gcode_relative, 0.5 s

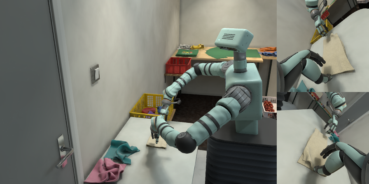R 472 -134 166, 2 8 -100, 24 97 9, 35, tips 13 16 104, 17 63 105, 3 63 105. L 475 98 167, 4 -8 -100, -47 88 -9, 35, tips 13 -16 104, 18 -63 105, 3 -63 105. Base. Camera 154 1423 997, 28 -89 -36, -96 -29 -3

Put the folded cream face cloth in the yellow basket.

T1 G91 G1 X7.6 Y-3.3 Z-0.8 A0.7 B-0.1 C8.7 S35.1
T2 G91 G1 X5.9 Y0.1 Z-1.3 A-0.6 B-0.6 C-16.3 S35.3
